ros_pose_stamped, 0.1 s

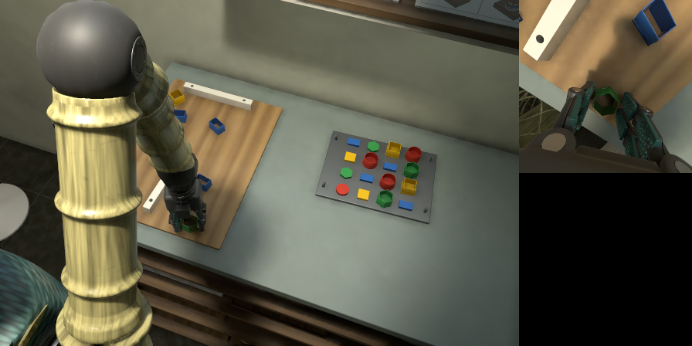R 493 -149 38, 0 0 -100, 34 -94 0, 48. Base. Camera -14 -488 1091, 54 17 -82, 31 -95 1
pose: {position: {x: 0.4926, y: -0.1494, z: 0.0379}, orientation: {x: -0.985, y: -0.174, z: -0.001, w: 0.000}}
gripper: {position: 0.0479}
base: {forward: 0.0000, left: 0.0000, turn_left: 0.000}

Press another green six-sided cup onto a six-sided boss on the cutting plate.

pose: {position: {x: 0.4917, y: -0.1493, z: 0.0376}, orientation: {x: -0.985, y: -0.174, z: -0.001, w: 0.000}}
gripper: {position: 0.0358}
base: {forward: 0.0002, left: 0.0000, turn_left: 0.000}
